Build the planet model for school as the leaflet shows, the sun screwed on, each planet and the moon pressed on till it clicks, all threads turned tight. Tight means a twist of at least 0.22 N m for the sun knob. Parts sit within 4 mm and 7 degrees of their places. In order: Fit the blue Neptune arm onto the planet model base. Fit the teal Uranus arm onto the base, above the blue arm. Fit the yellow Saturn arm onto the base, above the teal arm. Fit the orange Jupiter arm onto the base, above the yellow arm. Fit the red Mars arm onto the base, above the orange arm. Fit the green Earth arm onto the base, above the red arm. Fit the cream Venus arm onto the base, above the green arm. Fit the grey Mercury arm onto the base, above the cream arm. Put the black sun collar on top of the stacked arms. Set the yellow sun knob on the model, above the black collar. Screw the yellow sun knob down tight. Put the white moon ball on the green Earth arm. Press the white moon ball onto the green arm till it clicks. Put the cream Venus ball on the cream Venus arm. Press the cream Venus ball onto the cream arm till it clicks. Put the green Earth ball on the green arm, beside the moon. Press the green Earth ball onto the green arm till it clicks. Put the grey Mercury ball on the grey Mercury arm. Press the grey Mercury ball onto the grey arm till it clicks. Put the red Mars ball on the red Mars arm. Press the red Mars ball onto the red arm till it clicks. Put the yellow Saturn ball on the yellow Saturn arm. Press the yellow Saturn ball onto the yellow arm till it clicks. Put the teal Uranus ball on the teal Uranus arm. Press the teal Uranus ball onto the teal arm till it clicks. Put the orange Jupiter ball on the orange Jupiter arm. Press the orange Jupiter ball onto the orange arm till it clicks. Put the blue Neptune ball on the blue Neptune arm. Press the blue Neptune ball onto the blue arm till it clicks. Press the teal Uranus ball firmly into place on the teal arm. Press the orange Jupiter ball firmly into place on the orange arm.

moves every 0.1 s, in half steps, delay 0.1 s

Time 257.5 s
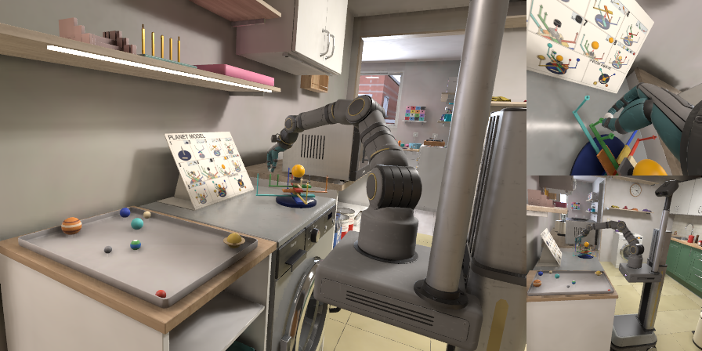C510 R511552567491599494454501589003t513529605i513551605m505538554e574494484

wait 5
R499500498
R498504499
R498506499502500501500
R498510499
R498512499
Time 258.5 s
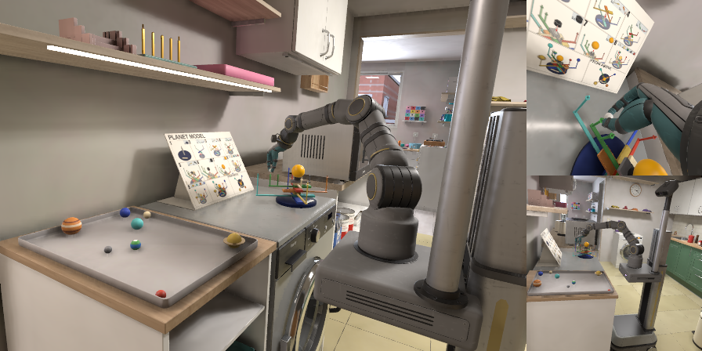C510 R510552567490599495454500589003t513529605i513551605m505538554e574494484

R500512500
R500514500
R500512500
R500510500
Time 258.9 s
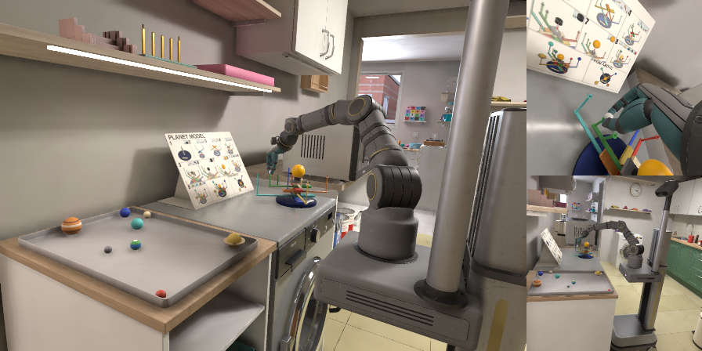C510 R510554567490599495454500589003t513529605i513551605m505538554e574494484

hold
hold
hold
Rt500506498i501494498
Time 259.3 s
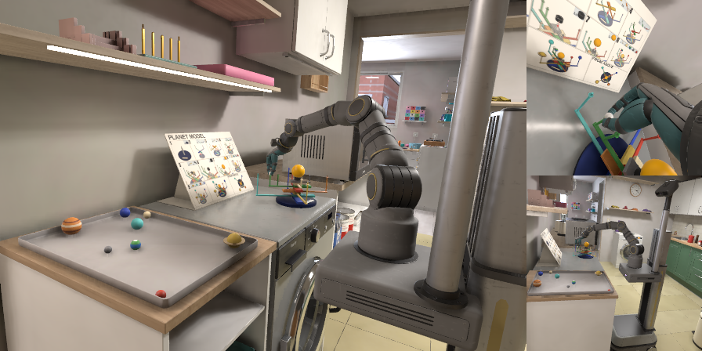C510 R510555567490599495454500589003t513529605i513551605m505538554e574494484

Rt500502500i500498500
Rt500499500i500501500
Rt500499500i500501500
Rt500498500i500502500
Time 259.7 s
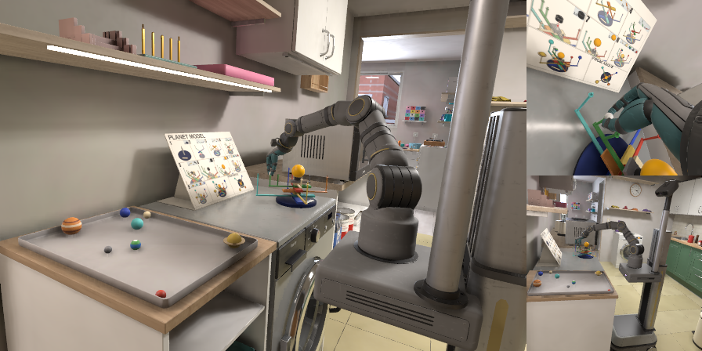C510 R510555567490599495454500589005t513527605i513552606m505538554e574495484

Rt500498500i500502500
Rt500496500i499504500
Ri499503500m500500502
Ri500501500
Rm500498504
